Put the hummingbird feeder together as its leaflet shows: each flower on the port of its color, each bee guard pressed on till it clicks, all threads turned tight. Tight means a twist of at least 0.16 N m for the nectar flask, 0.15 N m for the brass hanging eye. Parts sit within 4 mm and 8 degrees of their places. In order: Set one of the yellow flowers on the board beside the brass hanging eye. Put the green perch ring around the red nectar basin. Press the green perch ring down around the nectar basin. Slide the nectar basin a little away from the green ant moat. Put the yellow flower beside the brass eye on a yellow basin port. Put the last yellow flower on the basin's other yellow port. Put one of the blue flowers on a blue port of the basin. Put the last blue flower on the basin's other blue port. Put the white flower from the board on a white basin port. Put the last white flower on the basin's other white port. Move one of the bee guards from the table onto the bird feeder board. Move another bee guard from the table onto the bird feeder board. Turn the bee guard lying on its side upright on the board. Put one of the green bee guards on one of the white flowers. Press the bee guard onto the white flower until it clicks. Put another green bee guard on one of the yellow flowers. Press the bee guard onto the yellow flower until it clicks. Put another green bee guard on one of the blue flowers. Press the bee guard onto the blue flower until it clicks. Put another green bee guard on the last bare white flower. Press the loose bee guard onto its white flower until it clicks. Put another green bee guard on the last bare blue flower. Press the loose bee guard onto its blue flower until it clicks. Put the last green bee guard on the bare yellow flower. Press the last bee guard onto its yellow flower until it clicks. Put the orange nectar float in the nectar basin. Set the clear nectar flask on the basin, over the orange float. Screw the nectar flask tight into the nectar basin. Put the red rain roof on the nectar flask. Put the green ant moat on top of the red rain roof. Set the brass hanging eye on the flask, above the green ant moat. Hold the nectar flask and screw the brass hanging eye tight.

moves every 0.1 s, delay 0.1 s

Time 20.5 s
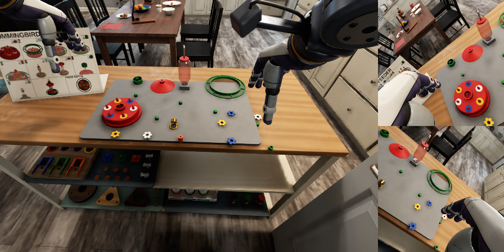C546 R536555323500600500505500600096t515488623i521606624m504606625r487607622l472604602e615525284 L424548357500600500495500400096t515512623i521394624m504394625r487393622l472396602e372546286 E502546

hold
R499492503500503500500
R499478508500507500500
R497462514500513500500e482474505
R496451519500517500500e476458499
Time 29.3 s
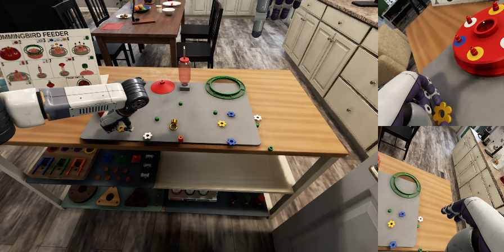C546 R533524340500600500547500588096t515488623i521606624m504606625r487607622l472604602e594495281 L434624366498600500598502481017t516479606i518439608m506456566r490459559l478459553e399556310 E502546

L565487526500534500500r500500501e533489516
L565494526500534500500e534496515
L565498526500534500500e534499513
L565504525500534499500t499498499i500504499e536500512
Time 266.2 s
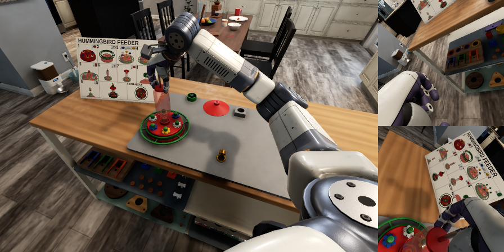C543 R473581386499600500437499578037t513519624i523570625m506572625r490543556l478542551e560571345 L372617268499600509513509401023t517480606i516427608m506456574r490460566l479461559e375553159 E467544

R501505499499557499500
R500505499498551499500e461490505
R499505498498544499500e470479505
R499505498498539499500e480456506
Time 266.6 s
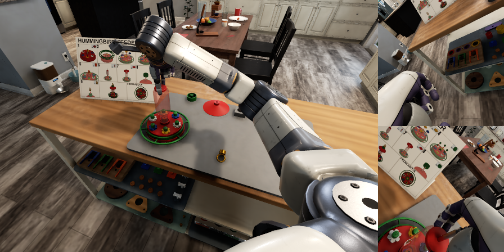C543 R474581386499600501505499600037t514519624i524570625m506572625r490543556l478542551e547569347 L372617268499600509513509401023t517480606i516427608m506456574r490460566l479461559e375553159 E467544

R499505497498540499500e483439504 Le500500500
R499506498498543499500e478433500
R499506498498547500500e469436494
R499506498498551500500e460443488
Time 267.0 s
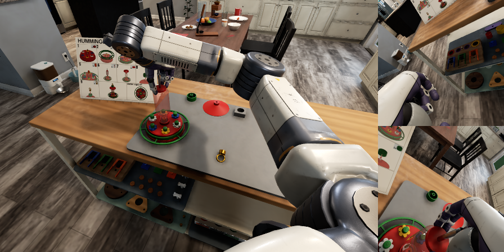C543 R474582386500600501556499583037t515520624i524571626m506572625r490543556l478542551e539549348 L372617268499600509513509401023t517480606i516427608m506456574r490460566l479461559e374553159 E467544

R499506498498556500500e451453483
R499506499498557500500e448466480
R498505499499549501500e455477481
R498504499500528501500e474490489
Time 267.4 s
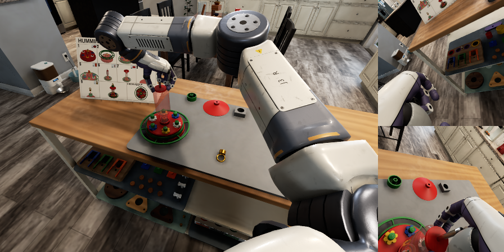C543 R474582386501600500596499527037t516519624i524571626m506572624r490543556l478542551e522530343 L372617268499600509513509401023t517480606i516427608m506456574r490460566l479461559e374553159 E467544

Re491498496
hold
hold
R498505500t501519496i498489498m500489498
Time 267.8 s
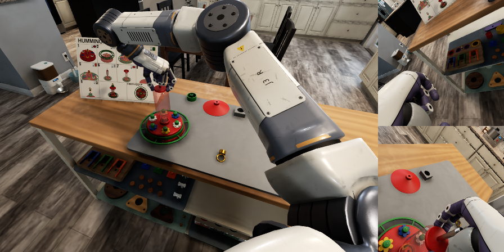C543 R474581386501600501600499503037t516519624i524571626m506572625r490543556l478542551e516527340 L372616268499600509513509401023t517480606i516427608m506456574r490460566l479461559e374553159 E467544

Rt500507499i499496499m500496499
Rt500499500i500501500m500501500
Rt500497500i500503500m500503500
Rt500495500i500504500m500505500
Rt499494500i500508500m500506501r500500503l500499503
Rt499496500i499507499m500506500r500498506
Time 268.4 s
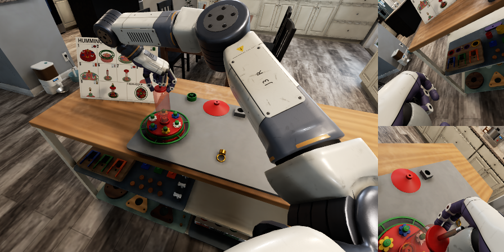C543 R474582386501600500600499503044t516516624i524575626m506576625r490543556l478542551e516527340 L372616268499600509513509401023t517480606i516427608m506456574r490460566l479461559e375553159 E467544

R500502500500501501500t499499500i499506499r500499504l501498506
R500500500500498501500t499501500i499501500m500501500r500498506
R501499500500480500500i500499500m500499500l500500503
R500496500500458500500i500498500r500498503l500500502e530479502
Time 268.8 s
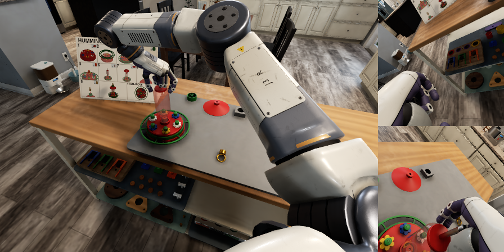C543 R474583386500600500600500505053t515513624i523582625m506581625r490541563l479539557e518526340 L372616268499600509513509401023t517480606i516427608m506456574r490460566l479461559e375553159 E467544

R501495500500444500500m500499500r500500502l500500502e543475502
R501495499500440500500i500499500e549478501
R501498499500439500500r500500501e553487502
R500499500500440500500
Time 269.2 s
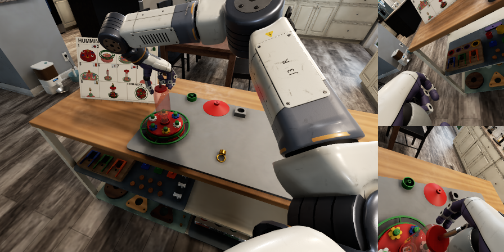C543 R474581386500600500571500570051t515514624i523580625m506580625r490540566l478539559e535518341 L372617268499600509513509401023t517480606i516427608m506456574r490460566l479461559e375553159 E467544

R500499500500440500500e557501501
R500500500500441501500
R500500500500440501500e555514499
R500500500500441501500
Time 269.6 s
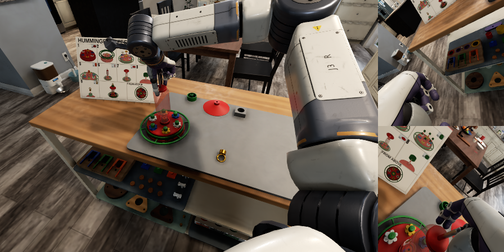C543 R474581385500600500499500600051t515514624i523579625m506580625r490540566l478539559e557521341 L372617268499600509513509401023t517480606i516427608m506456574r490460566l479461559e375553159 E467544

R500499501500444501500
R501500501500449501500e530521499
R501501502500451501500
R500500502500453500500
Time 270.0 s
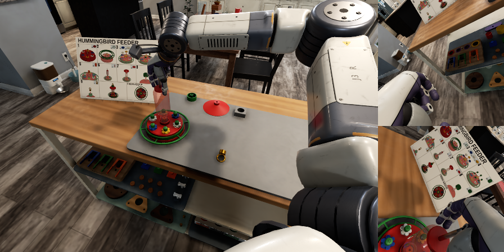C543 R474581385501600500432500573051t515514624i523579625m506580625r490540566l478539559e569528340 L372617268499600509513509401023t517480606i516427608m506456574r490460566l479461559e375553159 E467544

R500500502499453500500e502533508
R500500501499452500500e491540512
R501502501499449500500
R500502501499446500500
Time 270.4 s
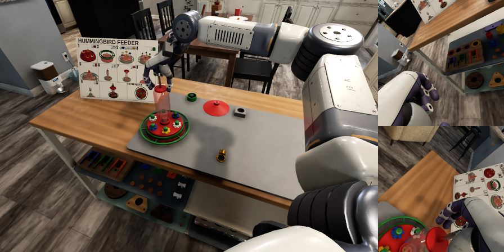C543 R474581386501600500404501527051t515514624i523579625m506580625r490540566l478539559e569538343 L372617268499600509513509401023t517480606i516427608m506456574r490460566l479461559e375553159 E467544

R499500501500442500500
R499500500500440500500
R499501500500440500500e430500507
R499501499499452500500
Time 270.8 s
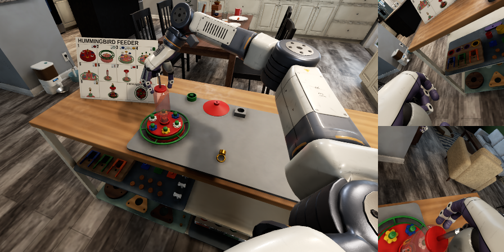C543 R474581386500600501411500454051t515514624i523579625m506580625r490540566l478539559e554545347 L372617268499600509513509401023t517480606i516427608m506456574r490460566l479461559e375553159 E467544

R499499499500472500500
R501499499500491499500
hold
R501500500500500499500
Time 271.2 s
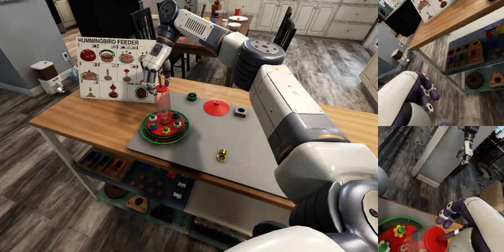C543 R474581385499600500439499421051t515514624i523579625m506580625r490540566l478539559e538544348 L373617268499600509513509401023t517480606i516427608m506456574r490460566l479461559e375553159 E467544

Rt500505500i500495500m500495500
R500500501
R502500501
Rt500504500i500496500m500495500
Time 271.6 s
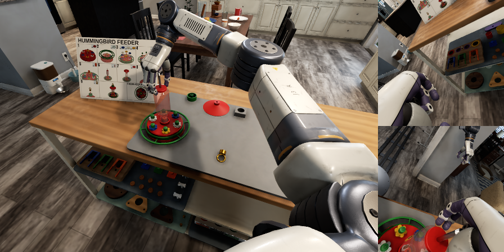C543 R474581386500600500439500421043t515517624i523575625m506575625r490540566l478539559e538544348 L373617268499600509513509401023t517480606i516427608m506456574r490460566l479461559e375553159 E467544

Rt500504500i500496500
Rt500504500i500496500m500501500
R500501500500503500500t500504499i500499500m500498499
R501501501500521500500t501513497i500496499m500494498r500500498l501500498
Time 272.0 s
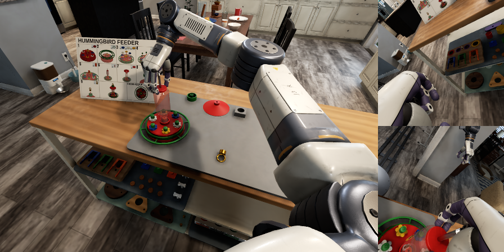C543 R474581386500600500439500421039t515519625i524573625m506574625r490540566l478539559e538544348 L372617268499600509513509401023t517480606i516427608m506456574r490460566l479461559e375553159 E467544

R501502501500541500500t501516497i499494499m500491498r500500497e554502499
R501502500500554500500t502517496i499493498l501500497
R501502500500557500500t502518496i499491498m500490497r500500497
R501503500500555500500t502519495i499490498m500488497r500500497l501500498e552492488
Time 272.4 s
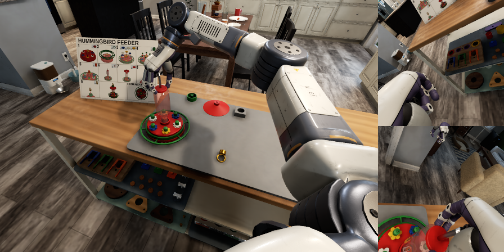C543 R474582386500600500411500454037t515521624i524573625m506574625r490540564l479539557e553545347 L372617268499600509513509401023t517480606i516427608m506456574r490460566l479461559e375553159 E467544

R500503500500553501500t503520495i498489498l500500498
R501502500500552500500m499488497r500500497l500500498
R501502500500550500500l500500498
R501503501500548500500e508481494
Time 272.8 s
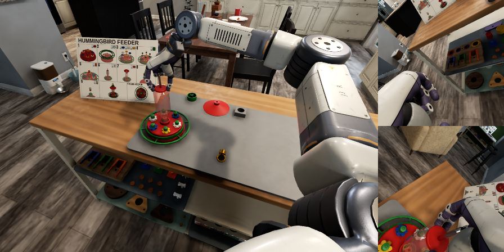C543 R474581386500600500403500523037t515522624i524573625m506574625r490540561l479540555e569541343 L372617268499600509513509401023t517480606i516427608m506456574r490460566l479461559e375553159 E467544

R500503500500549500500r500501498l500501498
R501503500500550499500
R501503500500553499500
R501503501500556499500r500501498l500501499e465483505
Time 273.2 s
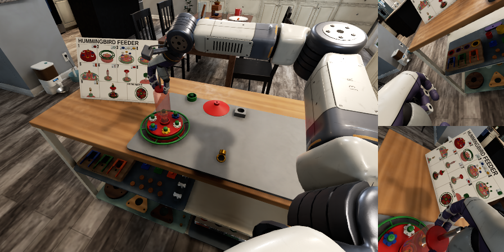C543 R474582386499600500436500577037t515522624i523573625m506574625r490540558l478540552e570534342 L372617268499600509513509401023t517480606i516427608m506456574r490460566l479461559e375553159 E467544

R501503501499557499500
R501503501499558499500e450484504
R501503501499558499500t501520495r499502499l500501499
R501503501500557499500
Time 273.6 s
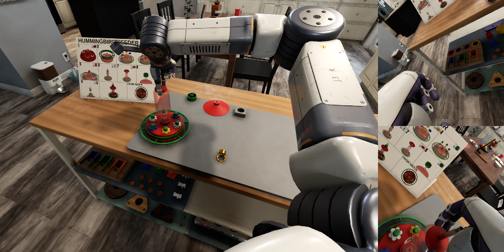C543 R474582386499600500506500600037t516521624i523573625m506574625r490541556l478541551e555528344 L372617268499600509513509401023t517480606i516427608m506456574r490460566l479461559e375553159 E467544

R501503500499557499500e445499500
R501503500499558499500e444494495
R501503500498558499500e444491490
R501503500499558499500e446495488
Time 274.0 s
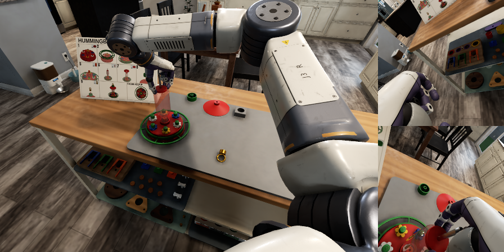C543 R474582386499600501573500569037t516521624i523572625m506573625r490543556l478542551e535526344 L372617268499600509513509401023t517480606i516427608m506456574r490460566l479461559e375553159 E467544

R501503500499557499500e449506489
R502503500499552499500e455507488
R501502500499535500500
Rt500522495i499491498m500491498
